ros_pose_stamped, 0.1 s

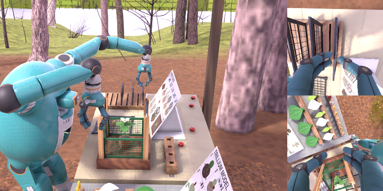R 376 -304 345, 0 0 -100, -99 17 0, 40, tips 0 -29 145, 12 28 146, -12 28 147. L 406 660 141, -7 -1 -100, 98 16 -7, 15, tips 0 17 145, 12 -15 147, -12 -15 147. Base. Camera 744 -1393 974, -15 90 -40, 99 17 2
right_pose: {position: {x: 0.3760, y: -0.3044, z: 0.3445}, orientation: {x: 0.644, y: -0.765, z: 0.000, w: 0.002}}
right_gripper: {position: 0.0396}
right_thumb: {thumb_x: 0.0000, thumb_y: -0.0287, thumb_z: 0.1453}
right_index: {index_x: 0.0115, index_y: 0.0280, index_z: 0.1464}
right_middle: {middle_x: -0.0115, middle_y: 0.0280, middle_z: 0.1468}
left_pose: {position: {x: 0.4064, y: 0.6605, z: 0.1415}, orientation: {x: -0.648, y: -0.761, z: 0.026, w: 0.023}}
left_gripper: {position: 0.0147}
left_thumb: {thumb_x: 0.0000, thumb_y: 0.0166, thumb_z: 0.1452}
left_index: {index_x: 0.0115, index_y: -0.0152, index_z: 0.1467}
left_middle: {middle_x: -0.0115, middle_y: -0.0153, middle_z: 0.1465}
base: {forward: 0.0000, left: 0.0000, turn_left: 0.000}

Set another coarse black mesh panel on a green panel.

right_pose: {position: {x: 0.3760, y: -0.3042, z: 0.3446}, orientation: {x: 0.644, y: -0.765, z: 0.000, w: 0.002}}
right_gripper: {position: 0.0394}
right_thumb: {thumb_x: 0.0000, thumb_y: -0.0291, thumb_z: 0.1452}
right_index: {index_x: 0.0115, index_y: 0.0273, index_z: 0.1464}
right_middle: {middle_x: -0.0115, middle_y: 0.0281, middle_z: 0.1472}
left_pose: {position: {x: 0.4033, y: 0.6609, z: 0.1219}, orientation: {x: -0.648, y: -0.761, z: 0.026, w: 0.023}}
left_gripper: {position: 0.0146}
left_thumb: {thumb_x: 0.0000, thumb_y: 0.0160, thumb_z: 0.1452}
left_index: {index_x: 0.0115, index_y: -0.0153, index_z: 0.1467}
left_middle: {middle_x: -0.0115, middle_y: -0.0154, middle_z: 0.1465}
base: {forward: -0.0002, left: -0.0001, turn_left: 0.000}
